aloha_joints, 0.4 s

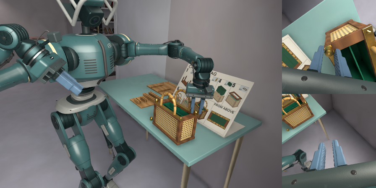R joints 6 76 34 133 -72 83 0, 353 -276 1118, 50 50 -71, 71 -70 1, 17. L joints 94 29 -96 72 -85 87 -19, 563 170 936, -1 0 -100, -88 -47 1, 24. Torso joints 363. Base. Camera 809 -547 1321, -57 72 -40, 78 63 2
[1.645, 0.498, -1.679, 1.253, -1.482, 1.527, -0.334, 0.22, 0.097, 1.331, 0.589, 2.320, -1.261, 1.452, -0.005, 0.15, 0.363, 0.000, 0.000, 0.000]

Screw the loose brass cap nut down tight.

[1.646, 0.499, -1.681, 1.254, -1.480, 1.524, -0.059, 0.00, 0.097, 1.331, 0.589, 2.320, -1.261, 1.452, -0.004, 0.15, 0.363, 0.000, 0.000, 0.000]
